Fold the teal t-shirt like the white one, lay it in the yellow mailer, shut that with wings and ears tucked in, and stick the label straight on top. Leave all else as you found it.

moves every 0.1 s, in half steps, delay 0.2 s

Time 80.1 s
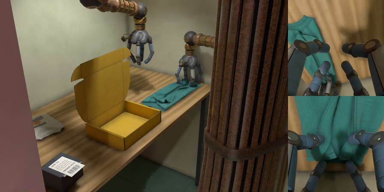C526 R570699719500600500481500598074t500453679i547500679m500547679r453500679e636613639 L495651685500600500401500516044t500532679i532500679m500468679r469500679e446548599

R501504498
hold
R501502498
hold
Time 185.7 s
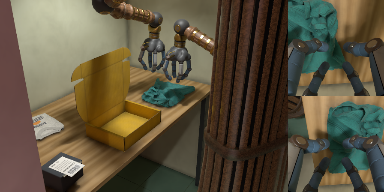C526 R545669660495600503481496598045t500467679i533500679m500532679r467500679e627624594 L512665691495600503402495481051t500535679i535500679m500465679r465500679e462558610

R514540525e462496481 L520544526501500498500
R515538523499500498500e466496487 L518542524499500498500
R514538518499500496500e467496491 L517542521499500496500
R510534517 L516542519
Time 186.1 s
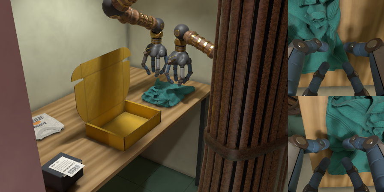C526 R548677667497600501481498598045t500467679i533500679m500532679r467500679e620623590 L517675698497600501402497481051t500535679i535500679m500465679r465500679e472563615

R510532515501500498500 L512538516501500498500
R508528510e464492488 L513534512
R508524508501500498500e459490484 L509526511501500498500
R503514503501500498500 L505514504
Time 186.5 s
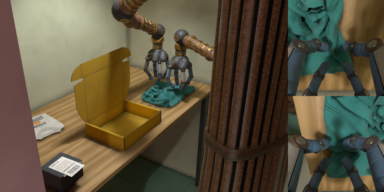C526 R550684671499600500481500598045t500467679i533500679m500532679r467500679e617623590 L520684702499600500402499481051t500535679i535500679m500465679r465500679e479567617

L502504499
R501498496
hold
hold
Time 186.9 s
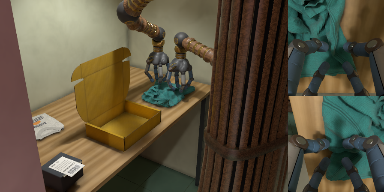C526 R551688672500600500481500598045t500467679i533500679m500532679r467500679e612622588 L521688703500600500402500481051t500535679i535500679m500465679r465500679e484569618

hold
R501498496
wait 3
L497488489
L493478479
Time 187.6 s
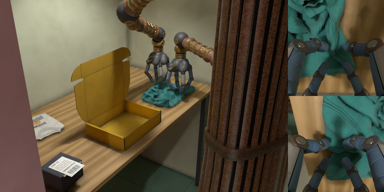C526 R551688672500600500481500598045t500467679i533500679m500532679r467500679e613622588 L521688703500600500402500481051t500535679i535500679m500465679r465500679e484569618

L489472472e463484490
L489468466e460482487
L487464463
L488462461
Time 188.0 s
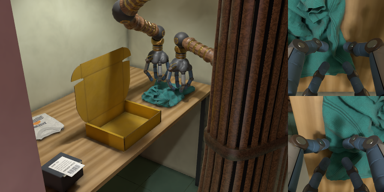C526 R551688672500600500481500598045t500467679i533500679m500532679r467500679e613622588 L519683699500600501402500481051t500535679i535500679m500465679r465500679e475566615

L486464459
L486464461498500501500
L487464465
R503500497 L490466468
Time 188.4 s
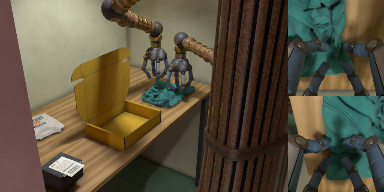C526 R551688672500600500481500598045t500467679i533500679m500532679r467500679e613622588 L516676691500600501402500481051t500535679i535500679m500465679r465500679e464563608

L491472471
L492478477
L495486486
hold
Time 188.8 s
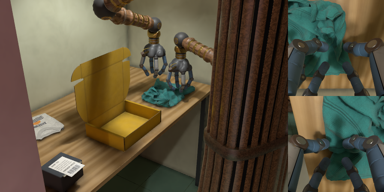C526 R551688672500600500481500598045t500467679i533500679m500532679r467500679e613622588 L513669684500600500402500481051t500535679i535500679m500465679r465500679e458560604

hold
hold
hold
R503500497 L507506491e503500505
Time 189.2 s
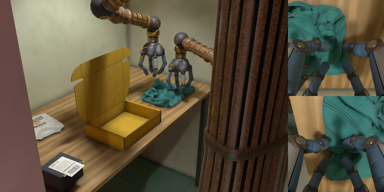C526 R551688672500600500481500598045t500467679i533500679m500532679r467500679e613622588 L513668683500600500402500481051t500535679i535500679m500465679r465500679e457560604

R505504495 L510516486
R509508496 L511522482
R511510499 L512526480
R509510498 L512530480
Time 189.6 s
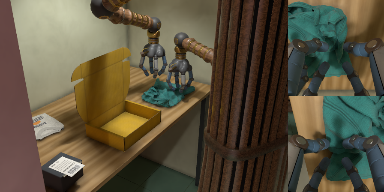C526 R551688672500600500481500598045t500467679i533500679m500532679r467500679e614622588 L514671682500600500402499481051t500535679i535500679m500465679r465500679e457561603

R505512495 L511534482
R503512497 L511536484
R503512497 L508538486
R503512497 L505538489e515518500
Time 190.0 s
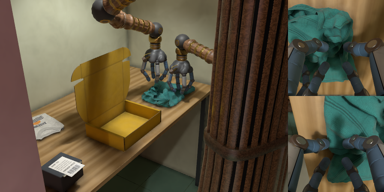C526 R552691672500600500481500598045t500467679i533500679m500532679r467500679e616623588 L516677678500600500402500481051t500535679i535500679m500465679r465500679e458565602

R503514497 L504540493e516516502
R503514497 L503538497
R503514497 L501538496501500498500
R503512497 L501536496
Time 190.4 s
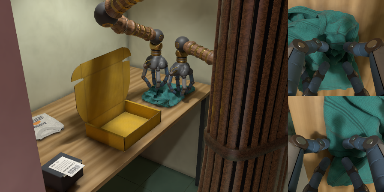C526 R552694672500600500481500598045t500467679i533500679m500532679r467500679e616623588 L517687676500600500402499481051t500535679i535500679m500465679r465500679e462570601

R502510499 L501532498
R502508499 L502528499
R503508497 L503522497
L501512498
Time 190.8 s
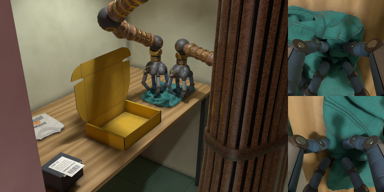C526 R552697672500600500481500598045t500467679i533500679m500532679r467500679e616623588 L517695676501600500402501481051t500535679i535500679m500465679r465500679e465574601

hold
hold
hold
hold
R502500499
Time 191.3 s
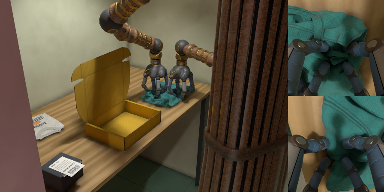C526 R552698672500600500481500598045t500467679i533500679m500532679r467500679e616623588 L517697676500600500402500481051t500535679i535500679m500465679r465500679e466575601

hold
R503502497
hold
R503502497
hold
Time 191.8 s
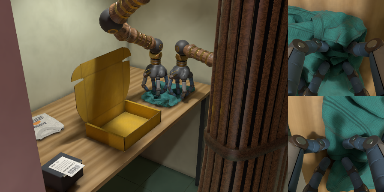C526 R552699672500600500481500598045t500467679i533500679m500532679r467500679e616623588 L517697676500600500402500481051t500535679i535500679m500465679r465500679e466575601

R501502498
hold
R503500497
R503500497
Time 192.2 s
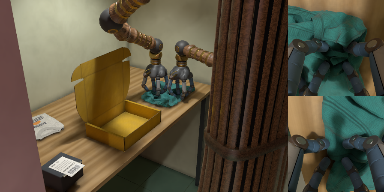C526 R552699672500600500481500598045t500467679i533500679m500532679r467500679e615623588 L517697676500600500402500481051t500535679i535500679m500465679r465500679e466575601

R503502497
hold
hold
hold
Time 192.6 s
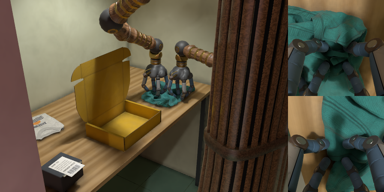C526 R552700672500600500481500598045t500467679i533500679m500532679r467500679e616623588 L517697676500600500402500481051t500535679i535500679m500465679r465500679e466575601

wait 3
R502502499
hold
hold
R503502497
hold
hold
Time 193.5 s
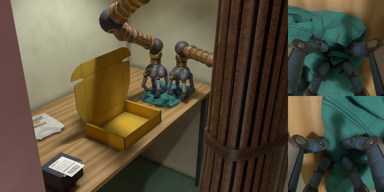C526 R552700672500600500481500598045t500467679i533500679m500532679r467500679e616623588 L517697676500600500402500481051t500535679i535500679m500465679r465500679e466575601

R503502497m500501500
hold
R503502497
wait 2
Rt500502500i498500500m500498500r502500500
Rt500507497i492500496m500492496r509500496
Rt500513494i483500492m500483492r518500492
R503502497t500514493i480500490m500480490r521500490
R503502497t500508496i487500494m500487494r513500494
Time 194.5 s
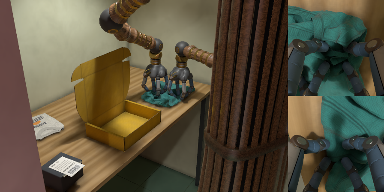C526 R552700672500600500481500598037t500472678i528500677m500528677r472500677e616623588 L517697676500600500402500481051t500535679i535500679m500465679r465500679e466575601

Rt500502500i496500500m500496500r503500499
R503500497t500497503i504500504m500503504r496500503
R502502499t500496503i506500504m500506504r494500504
Rt500496503i507500504m500506504r494500504
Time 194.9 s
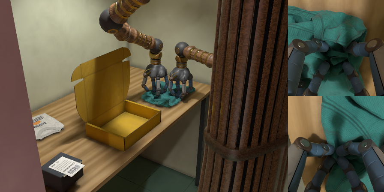C526 R552701672500600500481500598014t500481673i515500671m500515672r485500671e616623588 L517697676500600500402500481051t500535679i535500679m500465679r465500679e466575601

Rt500497502i506500503m500506503r495500503
R503500497t500497502i505500503m500505503r495500503
R503502497t500497502i504500503m500505503
R503504497t500497502m500505503r497500502
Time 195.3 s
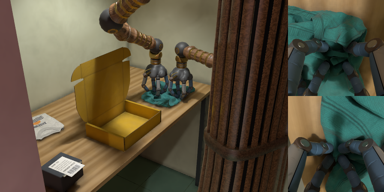C526 R552701672500600500481500598022t500478676i521500675m500520675r479500676e615623588 L517697676500600500402500481051t500535679i535500679m500465679r465500679e466575601

Ri504500502
Rt500497502r498500501
Rt500496502i505500502m500506503
R501502496t500497502i504500502m500505502r499500500
Rt500496502i505500503m500506503r499501501
R503504497t500499502i502500503m500503503r502500501
Rt500502499i496500499m500497499r507500497
Rt500512494i483500491m499483491r520500489
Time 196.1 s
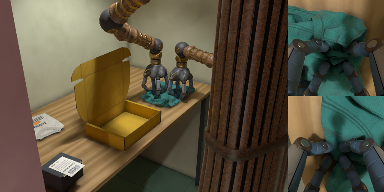C526 R552701672500600500481500598026t500477677i523500677m500522676r475500678e615623588 L517697676500600500402500481051t500535679i535500679m500465679r465500679e466575601

R502504499t500520488i473500482m499473483r530500481
Rt500518490i476500484m500476485
Rt500514491i478501485m500478485r522501485
R503500497t500515491m500478485
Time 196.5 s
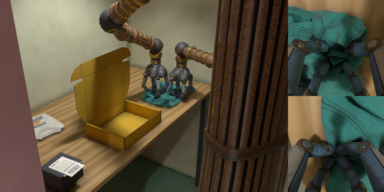C526 R552701672500600500481500598009t500485674i513499673m500514673r487499673e615623588 L517697676500600500402500481051t500535679i535500679m500465679r465500679e466575601

R503502497i478501485m500477485r522500485
hold
hold
R503502497i479501485m500478485
Rt500514492i480501486m500479486r521501486
